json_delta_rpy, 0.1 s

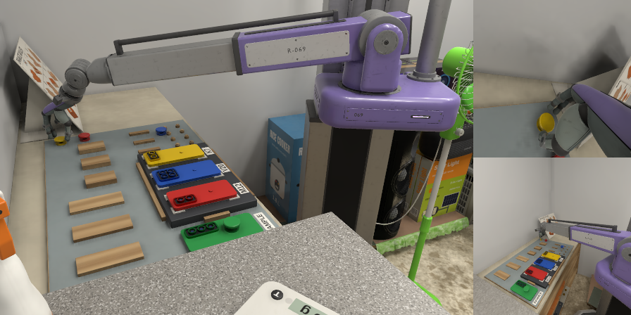R 39 -907 39, 0 0 -100, -26 -96 0, 42, tips 15 19 122, 24 76 123, 6 76 123, -9 32 79, -19 32 71. Base. Camera 1094 -257 526, -89 -8 -45, -9 100 0

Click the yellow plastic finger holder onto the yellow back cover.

{"arm": {"position": {"x": 0.2, "y": 0.0, "z": -1.7}}}
